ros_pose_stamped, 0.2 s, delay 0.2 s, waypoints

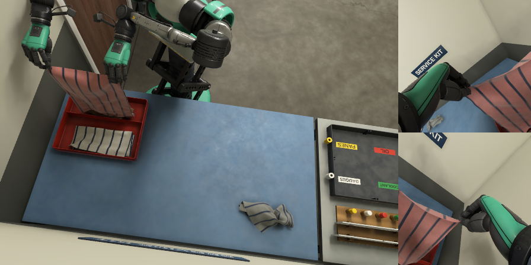R 552 -133 1230, 35 22 -91, 76 50 41, 0, tips 14 47 123, 23 51 126, 4 50 125, -13 47 122, -27 49 109. L 432 76 1227, 38 18 -91, -82 -39 -42, 0, tips 16 -38 126, 20 -52 126, 4 -51 127, -12 -47 122, -27 -49 109. Base. Camera 674 608 2083, -31 -18 -93, -64 76 7
right_pose: {position: {x: 0.5523, y: -0.1327, z: 1.2302}, orientation: {x: 0.463, y: 0.861, z: 0.184, w: 0.102}}
right_gripper: {position: 0.0000}
right_thumb: {thumb_x: 0.0137, thumb_y: 0.0470, thumb_z: 0.1232}
right_index: {index_x: 0.0225, index_y: 0.0513, index_z: 0.1260}
right_middle: {middle_x: 0.0040, middle_y: 0.0499, middle_z: 0.1255}
right_ring: {ring_x: -0.0130, ring_y: 0.0474, ring_z: 0.1220}
right_little: {little_x: -0.0272, little_y: 0.0491, little_z: 0.1093}
left_pose: {position: {x: 0.4321, y: 0.0758, z: 1.2273}, orientation: {x: -0.827, y: 0.520, z: -0.114, w: 0.180}}
left_gripper: {position: 0.0000}
left_thumb: {thumb_x: 0.0156, thumb_y: -0.0382, thumb_z: 0.1256}
left_index: {index_x: 0.0204, index_y: -0.0525, index_z: 0.1260}
left_middle: {middle_x: 0.0038, middle_y: -0.0507, middle_z: 0.1267}
left_ring: {ring_x: -0.0124, ring_y: -0.0470, ring_z: 0.1215}
left_little: {little_x: -0.0272, little_y: -0.0492, little_z: 0.1087}
base: {forward: 0.0000, left: 0.0000, turn_left: 0.000}

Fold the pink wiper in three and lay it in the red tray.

right_pose: {position: {x: 0.5728, y: -0.1202, z: 1.2157}, orientation: {x: 0.455, y: 0.863, z: 0.193, w: 0.102}}
right_thumb: {thumb_x: 0.0172, thumb_y: 0.0641, thumb_z: 0.1156}
right_index: {index_x: 0.0200, index_y: 0.0386, index_z: 0.1207}
right_middle: {middle_x: 0.0046, middle_y: 0.0443, middle_z: 0.1226}
right_little: {little_x: -0.0272, little_y: 0.0490, little_z: 0.1093}
left_pose: {position: {x: 0.4489, y: 0.0863, z: 1.2131}, orientation: {x: -0.829, y: 0.515, z: -0.115, w: 0.183}}
left_thumb: {thumb_x: 0.0173, thumb_y: -0.0635, thumb_z: 0.1149}
left_index: {index_x: 0.0196, index_y: -0.0385, index_z: 0.1203}
left_middle: {middle_x: 0.0047, middle_y: -0.0418, middle_z: 0.1220}
left_ring: {ring_x: -0.0124, ring_y: -0.0472, ring_z: 0.1216}
left_little: {little_x: -0.0271, little_y: -0.0492, little_z: 0.1087}
base: {forward: 0.0000, left: 0.0000, turn_left: -0.001}
